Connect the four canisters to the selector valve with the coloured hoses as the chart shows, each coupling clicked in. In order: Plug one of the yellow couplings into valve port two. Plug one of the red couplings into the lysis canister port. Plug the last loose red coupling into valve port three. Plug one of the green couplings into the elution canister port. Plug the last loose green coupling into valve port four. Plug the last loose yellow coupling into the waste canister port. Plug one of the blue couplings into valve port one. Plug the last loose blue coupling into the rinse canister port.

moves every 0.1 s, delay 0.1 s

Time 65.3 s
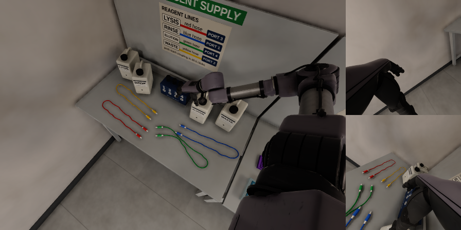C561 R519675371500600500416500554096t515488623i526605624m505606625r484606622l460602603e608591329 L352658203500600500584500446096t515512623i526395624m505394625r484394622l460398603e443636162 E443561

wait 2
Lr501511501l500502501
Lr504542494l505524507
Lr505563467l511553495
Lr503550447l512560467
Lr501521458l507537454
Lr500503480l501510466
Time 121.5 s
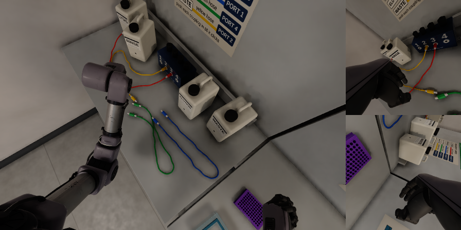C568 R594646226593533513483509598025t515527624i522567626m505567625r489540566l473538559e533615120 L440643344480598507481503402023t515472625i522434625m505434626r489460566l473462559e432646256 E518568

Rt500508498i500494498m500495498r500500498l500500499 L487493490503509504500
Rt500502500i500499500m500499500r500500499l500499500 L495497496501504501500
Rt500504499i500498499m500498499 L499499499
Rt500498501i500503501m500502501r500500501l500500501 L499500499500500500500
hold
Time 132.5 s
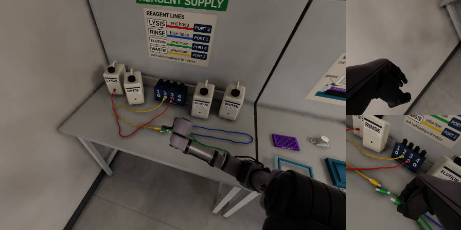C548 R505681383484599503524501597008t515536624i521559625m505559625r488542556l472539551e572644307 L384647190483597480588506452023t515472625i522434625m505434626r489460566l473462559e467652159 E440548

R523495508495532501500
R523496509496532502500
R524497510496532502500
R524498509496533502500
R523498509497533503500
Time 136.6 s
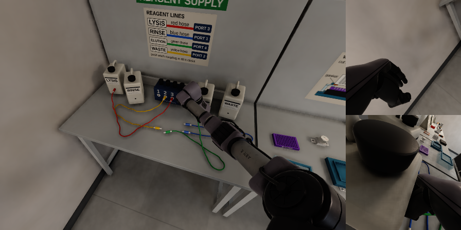C548 R542681415482596522593524472008t514536624i521559625m505559625r488542556l472540551e550622333 L384646190483596480588505452023t515472625i522434625m505434626r489460566l473462559e467652159 E440548

hold
hold
R501498504t506536481i498479491
R500499499
R499500498
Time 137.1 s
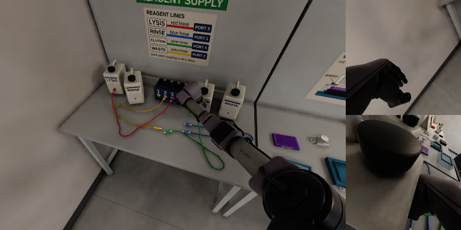C548 R542681415482596522593524472008t514536624i521559625m505559625r488542556l472540551e551623333 L384647190483597480588505452023t515472625i522434625m505434626r489460566l473462559e467652159 E440548

R499501497
hold
hold
hold
R499500499t502520493i499489496m500491496
R500500500t499500500i500499500m500499500
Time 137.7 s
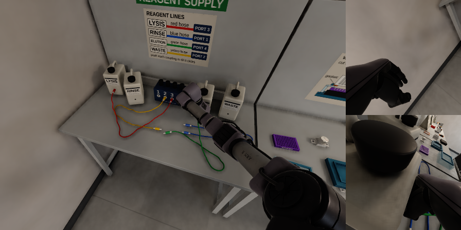C548 R542681414482596523593524473008t515536624i521559626m505559625r488542556l472540551e551624332 L384647190483597480588506452023t515472625i522434625m505434626r489460566l473462559e467652159 E440548

Rt500499500i500501500m500501500
hold
Rt500500499i500501499m500501499
Ri500501500
Rt500496500i500505500m500504500
Rt500493500i501505500m500506500r500498505l500499504
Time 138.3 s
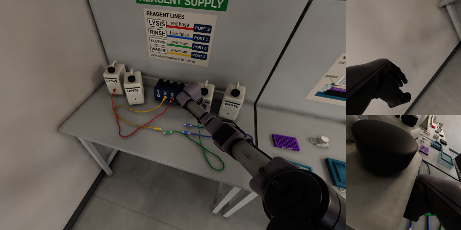C548 R542681415482596523593524473014t515533624i522562626m505562625r488542556l472540551e551624332 L384647190483597480588506452023t515472625i522434625m505434626r489460566l473462559e467652159 E440548

Rt500495500m500505500r500497506l501498505
R497497497i500501500m500501500r500498507l501498506
R492492489r500500505l500499504
R484489480500495499500r500500504l500499503
R474491472499483498500
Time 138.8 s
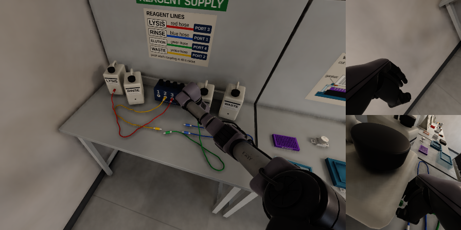C548 R539678411482596523593524473024t515527624i522566626m505566625r489540564l473538558e556626330 L384647190483597480588506452023t515472625i522434625m505434626r489460566l473462559e467652159 E440548

R466494468498473497500r500500501l500500501
R463498467499469496500t501501501
R462500469500468495500
R463501471500467495500
R464502472501467496500
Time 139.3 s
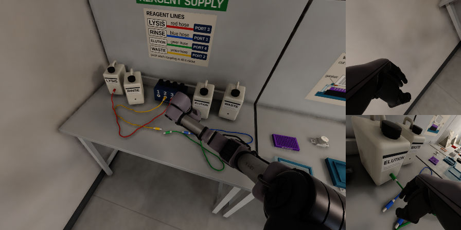C548 R520676394480597512596516524023t515528625i522566626m505566625r489540566l473538559e557638318 L384647190483597480588505452023t515472625i522434625m505434626r489460566l473462559e467652159 E440548

R465503473502468496500
R465504473502467496500
R465504474502468497500
R465504474503467497500
R466504474504467497500
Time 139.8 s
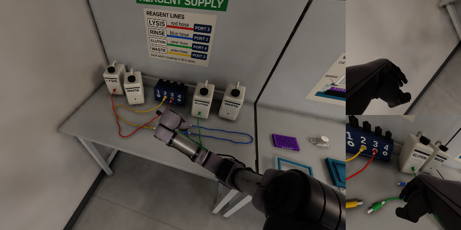C548 R501677379483598504564508576023t515528625i522566626m505566625r489540566l473538559e553648303 L384647190483596480588505452023t515472625i522434625m505434626r489460566l473462559e467652159 E440548

R466504474504467498500
R467505475504467499500
R468505477504467500500
R469505477505467500500
R473504480504469501500
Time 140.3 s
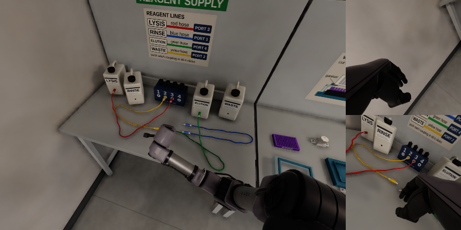C548 R483680365485599502506498600023t515528625i522566626m505566625r489540566l473538559e551654289 L384647190483596480588505452023t515472625i522434625m505434626r489460566l473462559e467652159 E440548

R479503484503473501500
R486502489503480501500
R492502494501489501500
R496501497
R498500499500499501500
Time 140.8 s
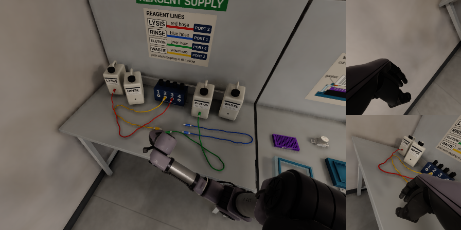C548 R474681359484599502469493595023t515528625i522566626m505566625r489540566l473538559e552655285 L384647190483597480588506452023t515472625i522434625m505434626r489460566l473462559e467652159 E440548

hold
hold
hold
B501496498
B504485492
